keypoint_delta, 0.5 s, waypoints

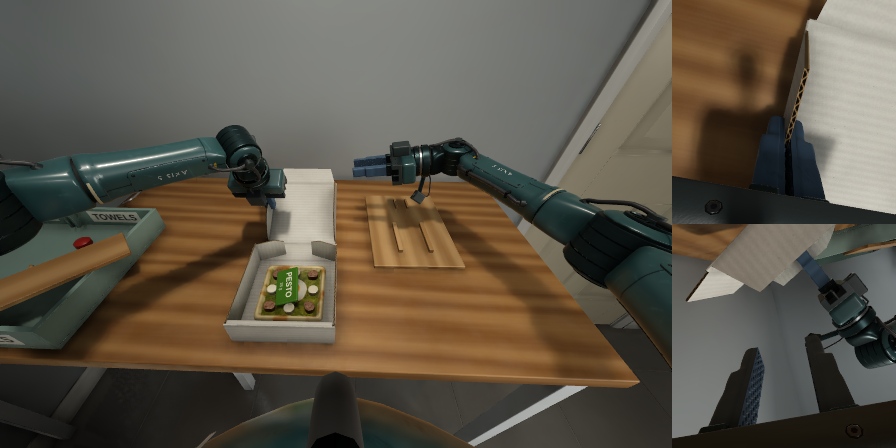R 52 269 523, -98 17 12, -12 -1 -99, 34. L -165 360 508, 1 88 47, 100 0 -3, 2. Base. Head 0 40. Camera 1329, 0 64 77, 100 0 0

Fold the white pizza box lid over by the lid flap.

R504513509494473492498437498 L498509438497448567506448566 B500500500
